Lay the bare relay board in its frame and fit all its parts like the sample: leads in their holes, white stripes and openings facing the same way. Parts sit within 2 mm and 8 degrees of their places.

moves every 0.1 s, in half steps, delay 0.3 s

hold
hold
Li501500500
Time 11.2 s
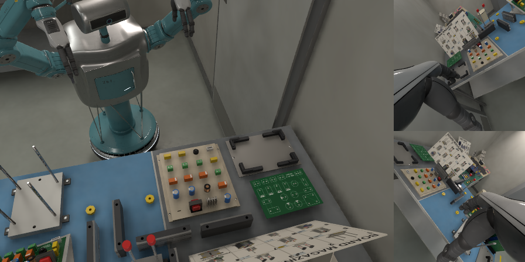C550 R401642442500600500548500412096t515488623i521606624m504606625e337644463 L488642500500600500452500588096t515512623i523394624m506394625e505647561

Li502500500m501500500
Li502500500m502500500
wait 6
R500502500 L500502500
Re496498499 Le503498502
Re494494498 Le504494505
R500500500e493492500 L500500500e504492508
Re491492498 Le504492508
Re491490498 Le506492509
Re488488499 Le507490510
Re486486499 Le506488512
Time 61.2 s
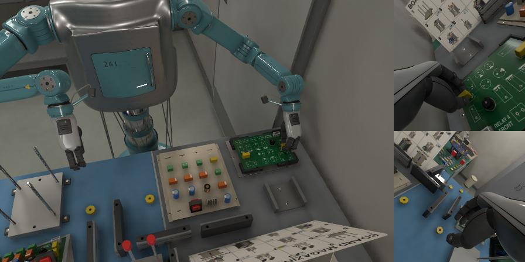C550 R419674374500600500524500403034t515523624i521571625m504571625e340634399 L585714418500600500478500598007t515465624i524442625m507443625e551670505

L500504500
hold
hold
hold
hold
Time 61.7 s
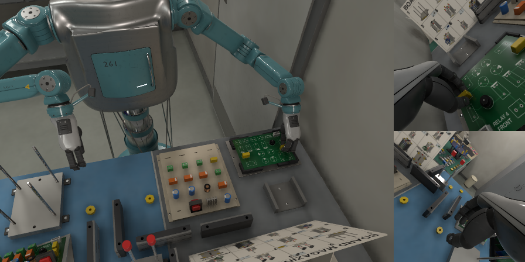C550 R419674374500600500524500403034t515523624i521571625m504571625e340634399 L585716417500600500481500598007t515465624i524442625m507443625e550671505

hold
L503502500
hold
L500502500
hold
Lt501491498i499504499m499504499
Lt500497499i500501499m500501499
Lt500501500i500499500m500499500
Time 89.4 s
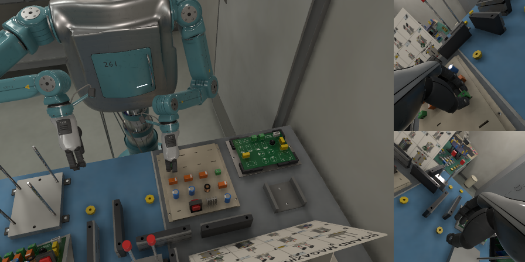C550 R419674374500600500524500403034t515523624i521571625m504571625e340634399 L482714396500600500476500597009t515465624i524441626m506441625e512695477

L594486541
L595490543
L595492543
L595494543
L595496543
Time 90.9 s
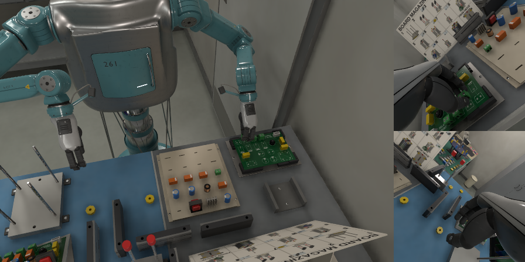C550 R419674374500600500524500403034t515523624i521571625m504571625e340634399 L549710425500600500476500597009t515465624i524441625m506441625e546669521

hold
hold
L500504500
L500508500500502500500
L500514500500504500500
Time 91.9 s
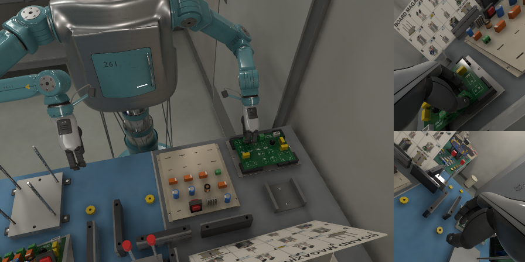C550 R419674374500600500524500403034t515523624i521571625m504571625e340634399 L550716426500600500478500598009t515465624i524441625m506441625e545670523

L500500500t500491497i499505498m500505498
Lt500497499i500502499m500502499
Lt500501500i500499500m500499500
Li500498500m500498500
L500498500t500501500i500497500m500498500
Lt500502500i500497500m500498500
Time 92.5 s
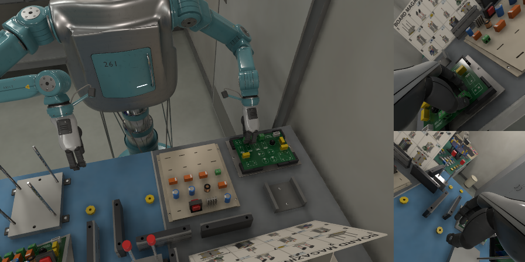C550 R419674374500600500524500403034t515523624i521571625m504571625e340634399 L550716426500600500478500598010t515466624i524441625m506441625e545670523

L500496500t500506500i500495500m500495500
L500492500m500495500
L498480496t501503500
L494470491
L477468471500498500500
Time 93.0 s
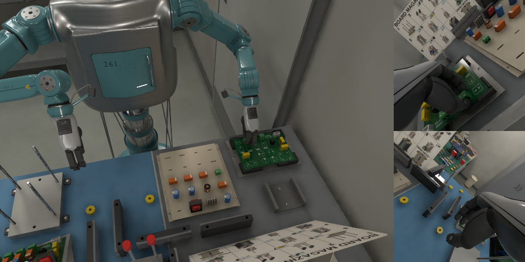C550 R419674374500600500524500403034t515523624i521571625m504571625e340634399 L550715426500600500478500598018t514469624i524437625m506437626e545669523

L458474449
L443482429
L436490418
L431498415
L428502415499498502500
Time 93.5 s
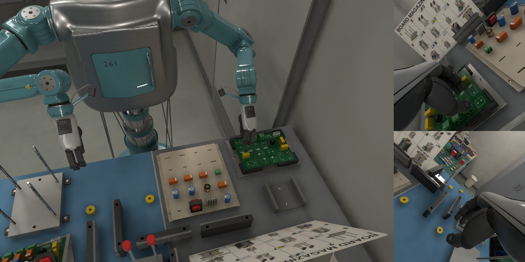C550 R419674374500600500524500403034t515523624i521571625m504571625e340634399 L544708419500600500477500597024t515473624i524434625m506434626e548672511

L430510416
L435520423
L456536448
L479546475
L495540494
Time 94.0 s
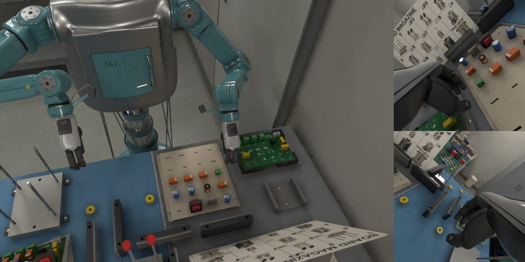C550 R419674374500600500524500403034t515523624i521571625m504571625e340634399 L526709396500600500476500597024t515473624i524434625m506434626e539683485

L498528499
L500514500
hold
hold
hold
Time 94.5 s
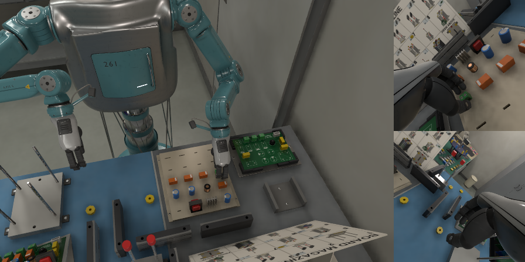C550 R419674374500600500524500403034t515523624i521571625m504571625e340634399 L522718391500600500476500597024t515473624i524434625m506434626e535685484

Lt500494500i500505500m500506500
hold
Lt500494500i500505500m500506500
Lt500495500i500505500m500506500
Lt500498500i500505500m500506500
L502498501i499501499m500502499
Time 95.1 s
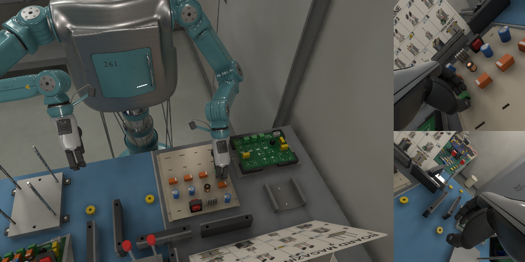C550 R419674374500600500524500403034t515523624i521571625m504571625e340634399 L522719391500600500476500597016t515469624i524438625m506438626e535685484

L502492501t500493498i499502499m500502498
L502482501t501488496i499503498m500503497
L506470509t501486495i499505498m500505497
L515462523t501488496
L530464547m499507498
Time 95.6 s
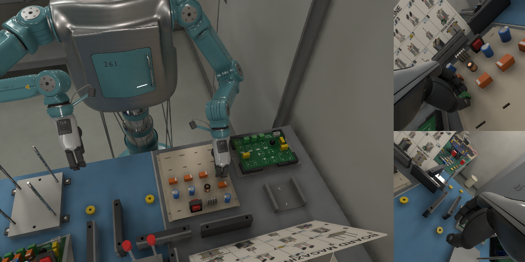C550 R419674374500600500524500403034t515523624i521571625m504571625e340634399 L522718391500600500476500597011t515467625i524441625m507441626e535685484

L543470566
L548478577
L551486579e532464588
L551494582
L551502579
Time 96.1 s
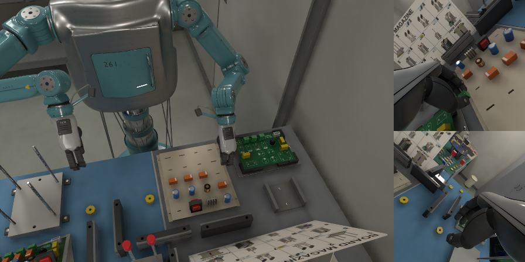C550 R419674374500600500524500403034t515523624i521571625m504571625e340634399 L529709402500600499476500597009t516465624i524440625m506441626e544679496

L542512568
L532520551
L519524529
L507524510
L502516501
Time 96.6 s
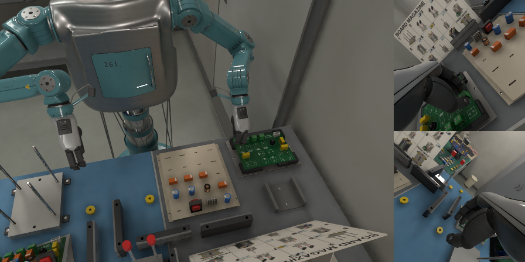C550 R419674374500600500524500403034t515523624i521571625m504571625e340635399 L541709422500600499476500597009t516465624i524440625m506441626e547670519

hold
hold
hold
L500504500500506500500
L500508500500510500500
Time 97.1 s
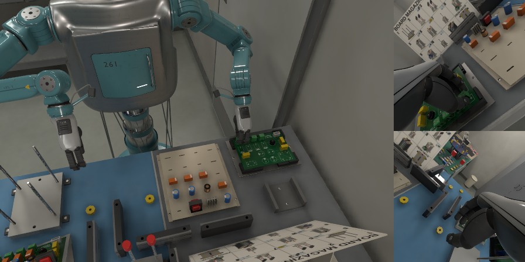C550 R419674374500600500524500403034t515523624i521571625m504571625e340635399 L543713424500600500476500597009t516465624i524440625m506441626e546670520

L502514501500508500500
L499514502500504500500
L500510500t499489497m500506497
L500504500
hold
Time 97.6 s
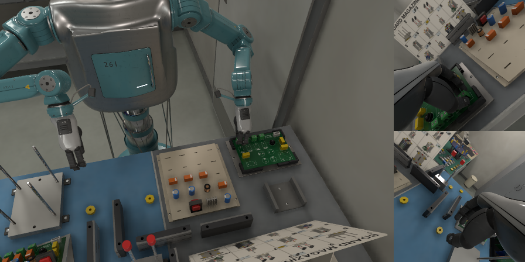C550 R419674374500600500524500403034t515523624i521571625m504571625e340635399 L543715425500600500481500598009t516465624i524440625m506441626e546669521

hold
Lt500494498i500502499m500503498
Lt501500500i500501500m500501500
Lt500501500i500499500m500499500
Lt500502500i500498500m500499500
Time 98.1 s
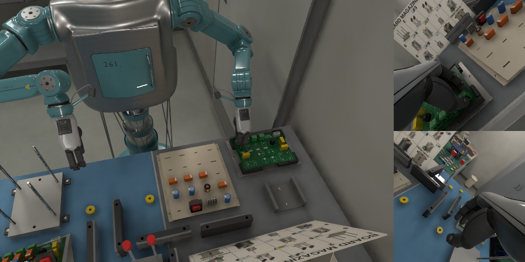C550 R419674374500600500524500403034t515523624i521571625m504571625e340635399 L543716425500600500481500598010t515466624i524441625m507441625e546669521

Lt500502500i500497500m500498500
L501498498t500503500i500497500m500497500
L501496498t500507500i500494500m500493500
L498492499t500506500i500496501
L497480498t500503500
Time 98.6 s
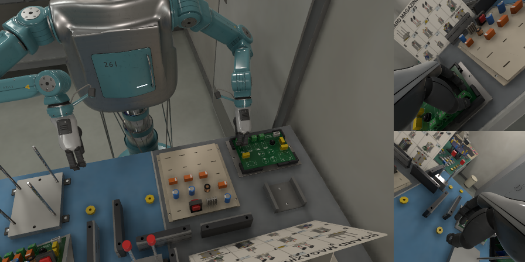C550 R419674374500600500524500403034t515523624i521571625m504571625e340635399 L543716425500600500481500598016t515469625i524437625m507439626e546669521

L495468489i500499500
L488466466500498500500
L474470441
L463476418500498500500
L460482406500498500500
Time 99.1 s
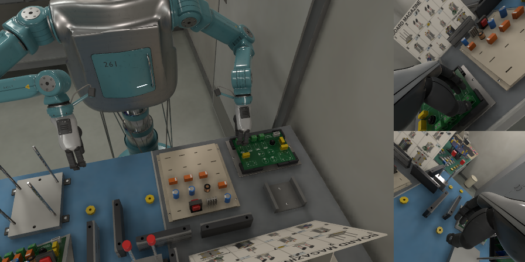C550 R419674374500600500524500403034t515523624i521571625m504571625e340635399 L542710421500600500481500598026t515474625i524433625m507433626e548669517

L456488401500498500500
L453490398
L453492398498498499500
L454494397
L456498398497498500500
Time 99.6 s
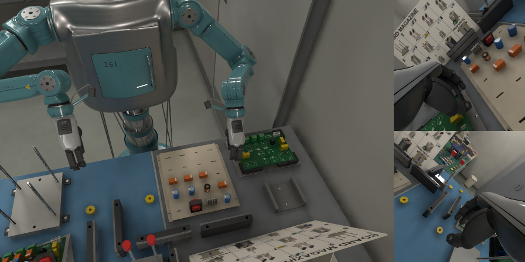C550 R419674374500600500524500403034t515523624i521571625m504571625e340635399 L531706397500600501479499598026t515474625i524433625m507433626e546678488

L455502400499498502500
L455510402500498500500
L460518409498498499500
L473532438
L486544468497498500500
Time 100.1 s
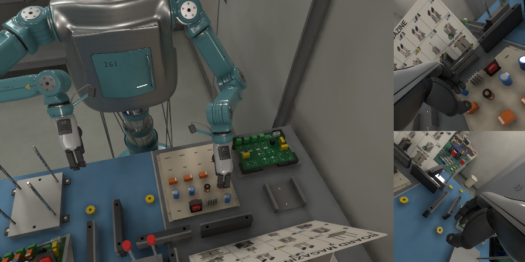C550 R419674374500600500524500403034t515523624i521571625m504571625e340635399 L519706371500600501477499597026t515474625i524433625m507433626e533680461

L497540490
L500528497
L500514500
hold
hold
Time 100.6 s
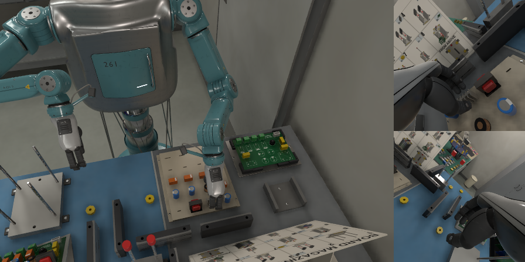C550 R419674374500600500524500403034t515523624i521571625m504571625e340635399 L515714362500600500476500597026t515474625i524433625m507433626e526680455

L502500501
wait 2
Lt500494500i500504500m499506500
hold
Lt500494500i500505500m500506500
Lt500495500i500505500m500506500
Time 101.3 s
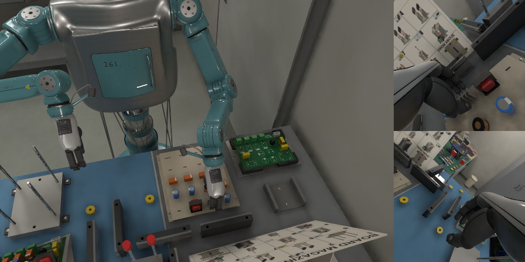C550 R419674374500600500524500403034t515523624i521571625m504571625e340635399 L515715362500600500476500597026t515474625i524433625m507433626e526680455

Lt500495500i500505500m500506500
Lt500500499i500505500m500501499
L500492500t500495498i499501499m500503498
L502480501t500490497i499502499m500504498
L505460504t501485496i499503499m500506498
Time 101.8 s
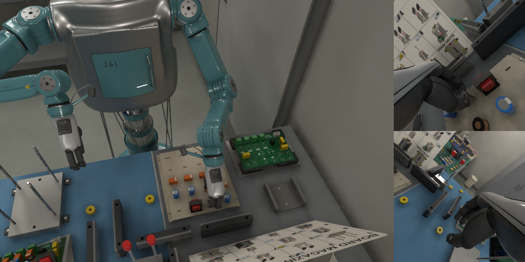C550 R419674374500600500524500403034t515523624i521571625m504571625e340635399 L515715362500600500476500597013t515468625i524440626m506441626e526680455

L510448510i499505498m499507497
L532450534i499506498
L556460559
L574474574m500507497
L579484578
